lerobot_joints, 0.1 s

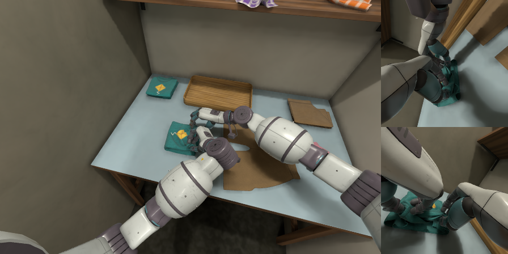R joints 51 36 -62 87 105 -31 -53, 674 19 853, 9 47 -88, 39 79 47, 15, tips 21 40 153, 30 75 155, 6 75 154. L joints 22 6 -45 108 -42 -97 35, 565 28 852, 12 49 -86, -97 -12 -20, 13, tips 21 -41 153, 30 -74 155, 6 -74 155. Torso joints 554. Base. Camera 124 6 1528, 63 5 -78, 8 -100 0
{"right_j1.pos": 50.9, "right_j2.pos": 35.7, "right_j3.pos": -62.4, "right_j4.pos": 86.6, "right_j5.pos": 104.7, "right_j6.pos": -30.9, "right_j7.pos": -52.7, "right_grip.pos": 12, "right_thumb_x.pos": 21.4, "right_thumb_y.pos": 40.2, "right_thumb_z.pos": 153.3, "right_index_x.pos": 29.8, "right_index_y.pos": 75.5, "right_index_z.pos": 154.7, "right_middle_x.pos": 5.6, "right_middle_y.pos": 75.1, "right_middle_z.pos": 154.3, "left_j1.pos": 22.1, "left_j2.pos": 6.4, "left_j3.pos": -45.4, "left_j4.pos": 107.8, "left_j5.pos": -41.8, "left_j6.pos": -97.0, "left_j7.pos": 34.6, "left_grip.pos": 11, "left_thumb_x.pos": 21.3, "left_thumb_y.pos": -41.1, "left_thumb_z.pos": 153.2, "left_index_x.pos": 30.0, "left_index_y.pos": -74.4, "left_index_z.pos": 154.8, "left_middle_x.pos": 6.0, "left_middle_y.pos": -74.3, "left_middle_z.pos": 154.6, "t1.pos": 554.0, "forward.pos": 0.0, "left.pos": 0.0, "turn_left.pos": 0.0}

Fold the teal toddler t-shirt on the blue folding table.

{"right_j1.pos": 51.6, "right_j2.pos": 35.9, "right_j3.pos": -63.2, "right_j4.pos": 86.8, "right_j5.pos": 103.5, "right_j6.pos": -30.8, "right_j7.pos": -51.3, "right_grip.pos": 16, "right_thumb_x.pos": 21.4, "right_thumb_y.pos": 38.4, "right_thumb_z.pos": 153.3, "right_index_x.pos": 29.8, "right_index_y.pos": 78.5, "right_index_z.pos": 154.6, "right_middle_x.pos": 5.7, "right_middle_y.pos": 78.8, "right_middle_z.pos": 154.3, "left_j1.pos": 21.9, "left_j2.pos": 6.4, "left_j3.pos": -45.3, "left_j4.pos": 107.9, "left_j5.pos": -41.5, "left_j6.pos": -97.0, "left_j7.pos": 34.6, "left_grip.pos": 14, "left_thumb_x.pos": 21.3, "left_thumb_y.pos": -38.0, "left_thumb_z.pos": 153.2, "left_index_x.pos": 30.0, "left_index_y.pos": -77.6, "left_index_z.pos": 154.7, "left_middle_x.pos": 6.0, "left_middle_y.pos": -77.5, "left_middle_z.pos": 154.5, "t1.pos": 554.1, "forward.pos": -0.1, "left.pos": 0.0, "turn_left.pos": 0.0}
